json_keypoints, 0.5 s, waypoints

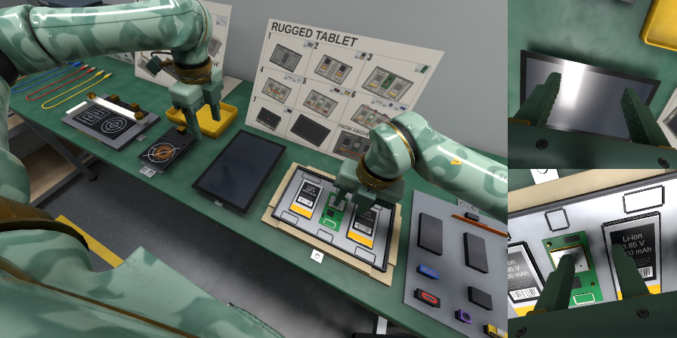R 474 -49 833, 1 1 -100, 0 -100 -1, 41. L 453 320 935, 0 0 -100, 100 1 0, 66. Base. Camera 173 36 1265, 53 29 -80, 49 -87 0
{"right": {"points": [472.7, -50.3, 953.0, 473.4, -18.8, 833.3, 473.6, -79.7, 832.8]}, "left": {"points": [453.2, 320.8, 1054.7, 496.1, 320.9, 934.7, 410.4, 320.1, 934.7]}, "base": [0.0, 0.0, 0.000]}

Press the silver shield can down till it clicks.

{"right": {"points": [475.3, -51.5, 956.9, 474.6, -30.7, 837.0, 474.7, -70.8, 836.8]}, "left": {"points": [455.6, 320.3, 1053.7, 498.4, 320.3, 933.6, 412.6, 319.6, 933.8]}}
